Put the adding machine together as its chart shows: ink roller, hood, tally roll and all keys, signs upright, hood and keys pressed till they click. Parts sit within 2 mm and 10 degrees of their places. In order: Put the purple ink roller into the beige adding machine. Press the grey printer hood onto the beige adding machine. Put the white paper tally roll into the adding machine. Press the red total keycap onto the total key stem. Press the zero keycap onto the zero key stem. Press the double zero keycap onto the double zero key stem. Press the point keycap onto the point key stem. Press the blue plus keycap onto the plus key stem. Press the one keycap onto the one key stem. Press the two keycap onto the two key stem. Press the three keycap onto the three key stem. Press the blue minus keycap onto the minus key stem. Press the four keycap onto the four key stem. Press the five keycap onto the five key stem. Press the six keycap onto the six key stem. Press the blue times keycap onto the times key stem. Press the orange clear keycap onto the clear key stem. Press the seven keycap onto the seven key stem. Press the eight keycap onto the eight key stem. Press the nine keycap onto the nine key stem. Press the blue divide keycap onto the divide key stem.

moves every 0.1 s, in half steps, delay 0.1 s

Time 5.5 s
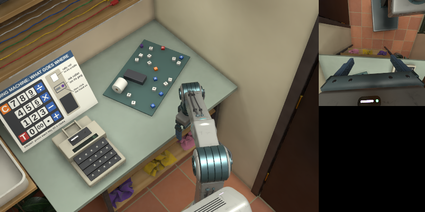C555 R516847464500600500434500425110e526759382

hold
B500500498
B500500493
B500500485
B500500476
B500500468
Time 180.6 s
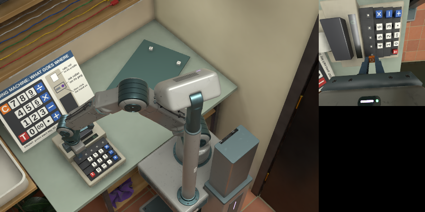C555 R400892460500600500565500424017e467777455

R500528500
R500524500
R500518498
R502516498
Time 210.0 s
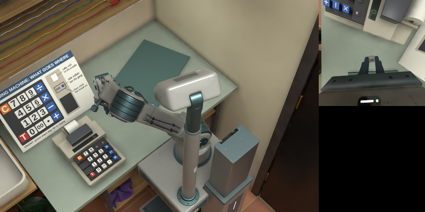C555 R429892509500600500412500548017e462782445

R455492376498540500500e528518407
R459494386498534500500e527520419
R468504412498524500500
R479512443500512500500
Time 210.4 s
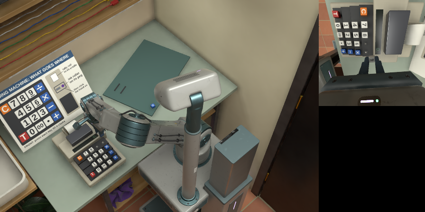C555 R419890480500600500433500574017e469788422

R489510474
hold
hold
hold
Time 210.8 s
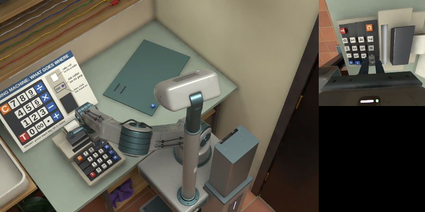C555 R417892475500600500435500576017e469789420

hold
hold
R500500500
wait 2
R502512502
R502524502
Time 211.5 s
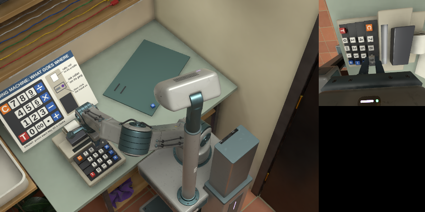C555 R417893475500600500435500576017e469789420

R502528502
R500524502
R500518500
R500514500
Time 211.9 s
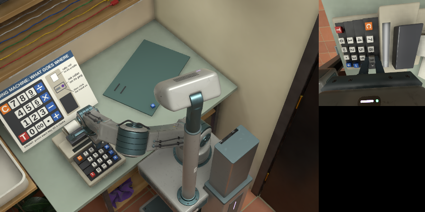C555 R417898475500600500435500576017e466791420

R500514500
R500516500
R500516500
R500518500500502500500
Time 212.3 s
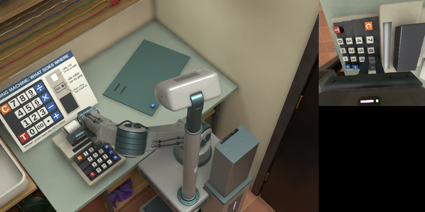C555 R417899475500600500435500576017e465792421

R500518500
hold
R500510500
R500502500
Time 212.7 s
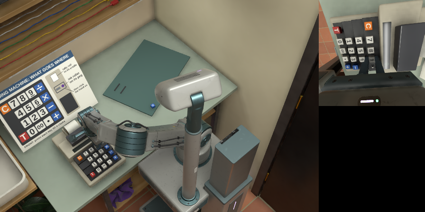C555 R417899475500600500436500577017e465792421

R502500500
hold
hold
R500500500500500500510
R500500500500500500505e497506496
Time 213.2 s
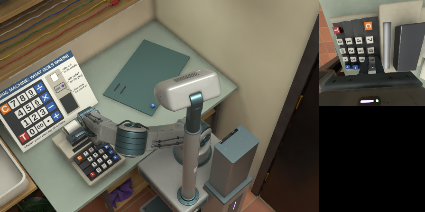C555 R417899475500600500436500577017e466791421

R500500502
hold
R505488505
R515470515
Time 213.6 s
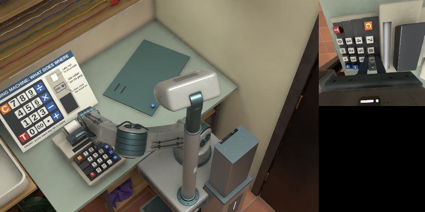C555 R418899475500600500436500576022e466791420

R538468535500490500500
R565480561500472500500
R583496577500454500506e513452567
R590510584500440498500e508456582
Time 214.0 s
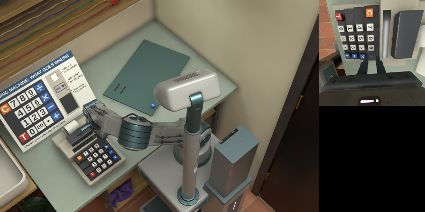C555 R425894482500600500429500570022e470785426

R590520586500430498500e504460595
R588524586500424500500e504464605
R587526589500420500500e505470609
R585526589502420500500e504480611
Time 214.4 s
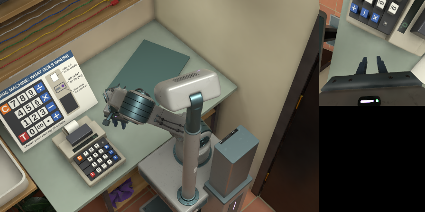C555 R444898501500600499404500528028e471776446

R583524592502422500500e508486611
R583518592502426500500e513492608
R583514592500434500500e516498601
R581514588500446500500
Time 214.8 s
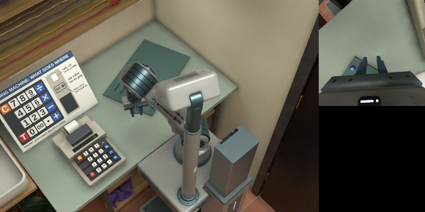C555 R464903523500600500406500465028e474773475

R567518572502462500500
R547522550502482498500
R524518528502494498500
R508510511
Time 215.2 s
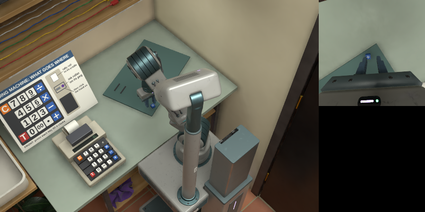C555 R477907536500600500416500445028e475775489

R502502502
hold
hold
hold
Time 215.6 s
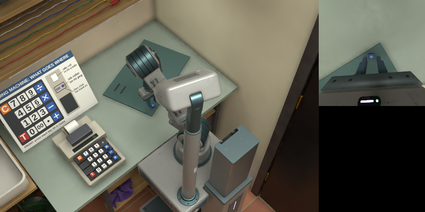C555 R477908537500600500417500445028e475775489

R502510500
R502522500
R504524501
R502520500
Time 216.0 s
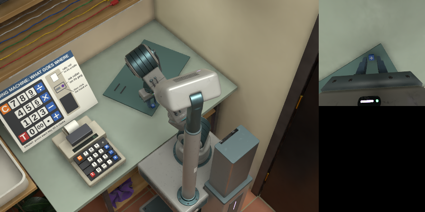C555 R477911537501600500417500445028e474777492

R502512500
hold
hold
hold
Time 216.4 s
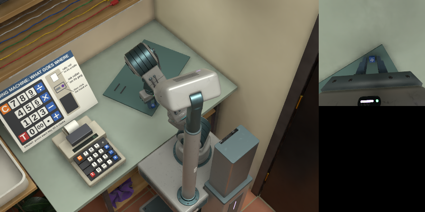C555 R478913537500600500417500445028e473777494

R498500500500500500480
hold
R500500500
hold
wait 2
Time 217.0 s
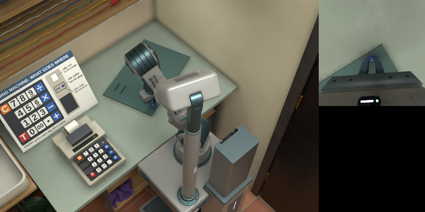C555 R478913537500600500417500445017e473777494

R495478493500496500500
R484454483500490500500
R461444459500474500500
R439448437500454500500e527466419
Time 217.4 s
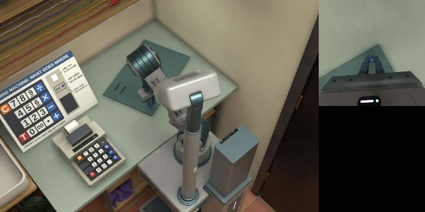C555 R474905533500600500422500437017e477773485

R424458423500436500500e528472425
R420470416498424500500e527480440
R421478418498420500500
R423480421500418500500
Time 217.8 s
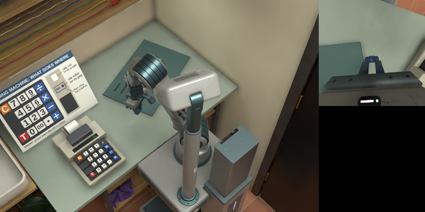C555 R457898516500600500465500406017e483768471

R423478421500416500500
R423478421498416500500
R421478420498418500500
R418478416500422502500
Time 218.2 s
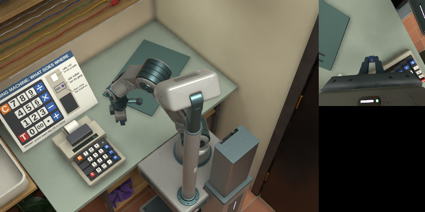C555 R441893499501600500526500404017e485766465

R420480416500432502500e488506472
R425486421498444500500e480510471
R443498440498464500500
R464508462500484500500
